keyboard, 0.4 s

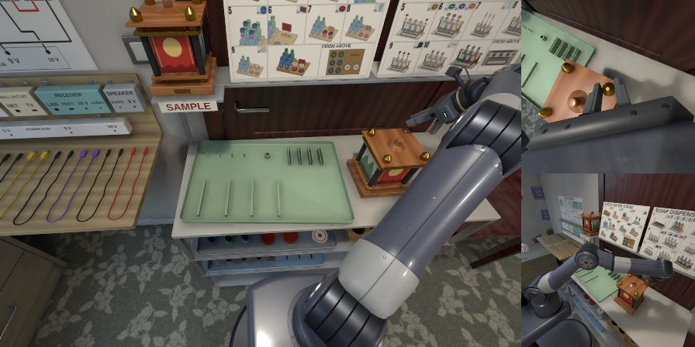R 492 461 586, -41 81 42, 71 -1 71, 24. Base. Camera 691, 0 78 62, 100 0 0

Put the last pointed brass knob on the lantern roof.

> d1 f11 w1 x24
